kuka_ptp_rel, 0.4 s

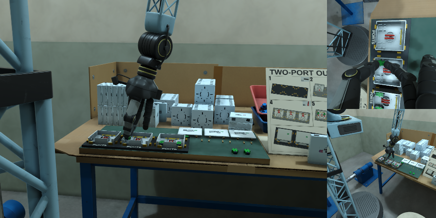R joints 4 73 9 112 16 9 -36, 492 103 72, -23 20 -95, 92 35 -15, 10, tips 0 -18 176, 30 113 166, 0 16 179, -30 117 163. Torso joints 799. Base. Camera -257 -421 339, 86 46 -21, 47 -88 1

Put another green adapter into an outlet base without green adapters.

PTP_REL {A1 0.01, A2 0.20, A3 -0.08, A4 -0.41, A5 -0.06, A6 0.22, A7 -0.01}
GRIP(0.0)
